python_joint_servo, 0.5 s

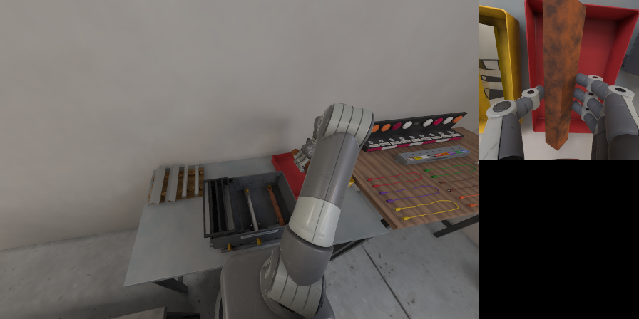R joints 35 43 -1 83 -16 65 -148, 577 -359 84, -1 2 -100, -8 100 2, 50, tips 0 -37 176, 30 36 178, 0 36 178, -30 36 178. Torso joints 742. Base. Camera 20 142 788, 68 -12 -72, -18 -98 0
arm.servo_j([0.603, 0.750, -0.016, 1.448, -0.278, 1.130, -2.592])
arm.gripper.move(0.050)
arm.move_thumb(0.000, -0.037, 0.176)
arm.move_index(0.030, 0.036, 0.178)
arm.move_middle(0.000, 0.036, 0.178)
arm.move_ring(-0.030, 0.036, 0.178)
torso.move(0.742)
base.move(0.000, 0.000, 0.000)

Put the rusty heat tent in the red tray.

arm.servo_j([0.607, 0.775, -0.011, 1.461, -0.260, 1.063, -2.570])
arm.gripper.move(0.035)
arm.move_thumb(0.000, -0.008, 0.166)
arm.move_index(0.030, 0.019, 0.174)
arm.move_middle(0.000, 0.019, 0.174)
arm.move_ring(-0.030, 0.019, 0.174)
